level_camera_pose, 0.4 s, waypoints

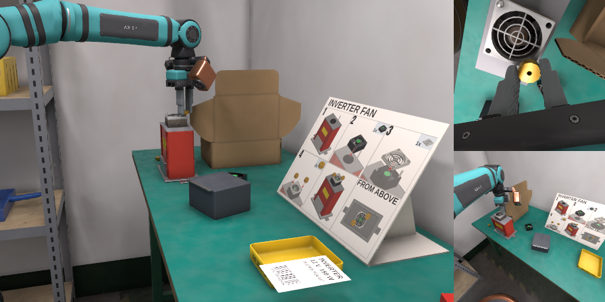R -129 202 1289, 0 100 0, 61 0 79, 24. Camera 411, 0 25 97, 100 0 0
R468550572500600500561500579024

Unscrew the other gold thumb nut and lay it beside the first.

R468550572500600500469500595012
